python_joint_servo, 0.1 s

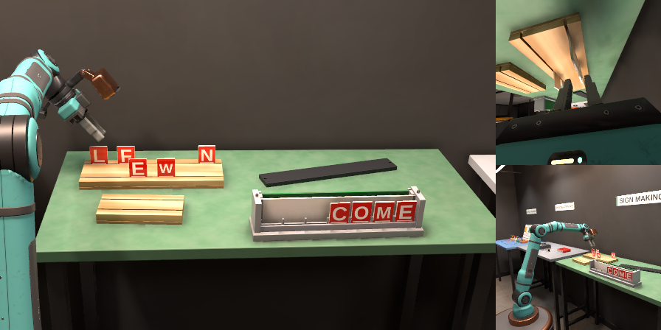R joints 10 16 81 -39 87 99, 780 -265 112, -16 -61 -77, 97 -25 0, 24. Base. Camera -909 -56 826, 85 -31 -43, -33 -94 3
arm.servo_j([0.168, 0.287, 1.416, -0.683, 1.519, 1.722])
arm.gripper.move(0.024)
base.move(0.000, 0.000, 0.000)

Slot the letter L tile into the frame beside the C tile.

arm.servo_j([0.168, 0.291, 1.462, -0.684, 1.481, 1.753])
